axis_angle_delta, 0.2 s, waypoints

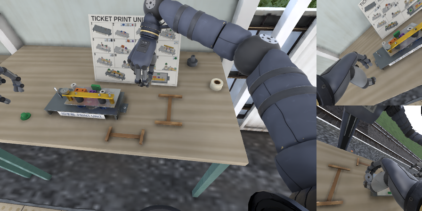R 540 -98 1016, 0 1 -100, -77 64 0, 22, tips 15 27 124, 24 64 125, 6 65 125, -10 42 56, -22 41 51. L 579 344 1023, 0 1 -100, -94 34 0, 37, tips 15 -21 124, 24 -73 125, 6 -73 125, -10 -41 66, -21 -39 60. Base. Head -14 50. Camera 125 -41 1377, 62 -14 -77, -24 -97 -2

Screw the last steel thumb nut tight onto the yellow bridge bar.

right position: 0.4 0.6 0.0; rotation: -0.69 0.38 0.62 0.5; gripper: 0.7; thumb: 0.2 1.5 -0.5; index: -0.1 -0.8 -0.3; middle: -0.1 -0.8 -0.3; ring: 0.0 0.0 0.0; little: 0.1 -0.1 0.1
left position: 0.3 0.8 -0.4; rotation: -0.67 0.73 0.13 0.5; gripper: 3.7; thumb: 0.0 0.0 0.0; index: 0.0 0.0 0.0; middle: 0.0 0.0 0.0; ring: 0.0 0.0 0.0; little: 0.0 0.0 0.0
base: 1.1 0.0 5.7
head: 0.2 0.0
